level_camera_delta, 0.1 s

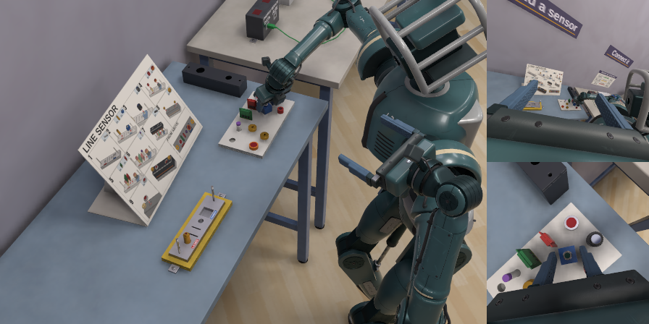R -2 1346 1537, -25 91 34, 81 0 58, 44. L 187 856 862, -65 7 76, 73 -20 65, 110. Base. Camera 1388, -4 72 69, 100 6 0

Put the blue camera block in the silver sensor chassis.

R500500500501500500460 L500500500 B500500500
